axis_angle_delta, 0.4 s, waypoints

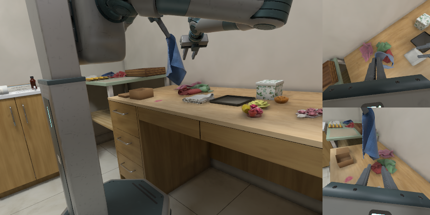R 539 -63 975, 47 73 -50, 83 -55 -2, 40. L 586 151 1122, 57 -7 -82, -38 -91 -19, 4. Base. Camera -282 -832 962, 60 77 -23, 77 -63 -9

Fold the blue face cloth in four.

right position: -0.2 1.3 0.6; rotation: 0.65 -0.70 0.30 4.1
left position: -0.7 -1.4 -0.1; rotation: -0.38 -0.13 0.92 5.2; gripper: 0.4
base: 0.0 0.0 0.0
